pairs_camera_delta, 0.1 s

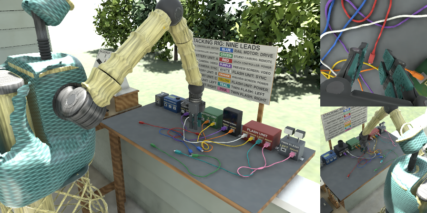R 204 107 1498, 3 93 38, 54 -33 77, 35. Base. Camera 739, -2 -92 -38

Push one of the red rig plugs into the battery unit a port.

position x=+0 y=+8 z=+3 rotation rx=+0.0 ry=+0.0 rz=+0.0 grip=-12 | base forward=+0 left=+0 turn_left=+0.0
